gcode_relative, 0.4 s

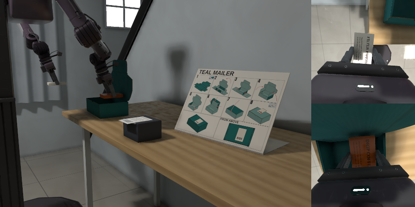R 429 -49 115, 34 -4 -94, -10 -99 0, 74. L 211 248 171, 34 -3 -94, -9 -100 0, 57. Base. Camera -241 -1481 329, 55 82 -17, 83 -56 0

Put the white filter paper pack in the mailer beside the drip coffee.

T1 G91 G1 X0.0 Y2.6 Z-40.9 A0.0 B0.0 C0.5 S70.9
T2 G91 G1 X-0.2 Y-0.3 Z0.2 A0.0 B0.0 C0.0 S54.5
